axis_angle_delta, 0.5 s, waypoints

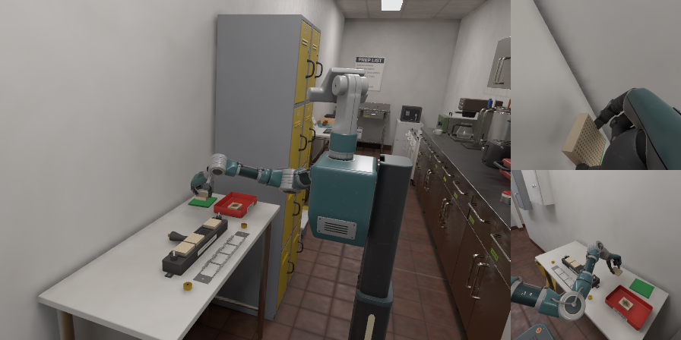R 661 -320 114, 4 -51 -86, 100 6 1, 31, tips 15 15 124, 16 76 126, 6 45 62, -10 42 56, -22 41 51. Base. Camera -16 953 665, 31 -91 -28, -94 -34 6

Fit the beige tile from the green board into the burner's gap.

position: -9.3 17.3 0.1; rotation: 0.24 -0.10 -0.97 3.3; gripper: 1.5; thumb: 0.1 1.8 -0.3; index: 0.2 -1.9 -0.3; middle: 0.0 0.0 0.0; ring: 0.0 0.0 0.0; little: 0.1 -0.1 0.0
base: 0.0 0.0 0.0
